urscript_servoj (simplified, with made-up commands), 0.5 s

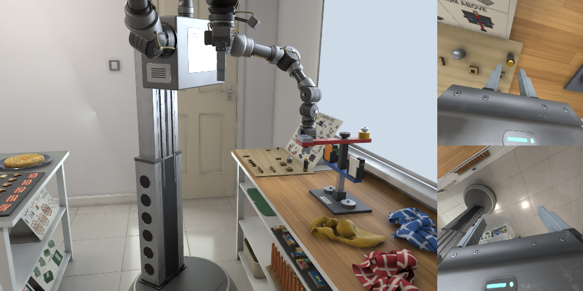R joints -28 138 28 110 -65 34 113, 459 -419 558, 0 0 -100, 48 -88 0, 110. L joints 74 56 -122 83 -44 -4 -22, 440 497 121, 0 0 -100, 64 -76 0, 35. Torso joints 929. Base. Camera 955 -1287 629, -48 84 -26, 86 50 0
right: servoj([-0.4912, 2.4001, 0.4827, 1.9216, -1.1267, 0.5959, 1.9665])
right: rq_move(0)
left: servoj([1.2958, 0.9779, -2.1291, 1.4513, -0.7745, -0.0688, -0.3795])
left: rq_move(174)
set_torso([0.929])
set_base([0.000, 0.000, 0.0000])

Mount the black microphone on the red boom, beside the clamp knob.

right: servoj([-0.4920, 2.4003, 0.4826, 1.9216, -1.1262, 0.5957, 1.9665])
left: servoj([1.2836, 0.9724, -2.1288, 1.4380, -0.7620, -0.0682, -0.3841])
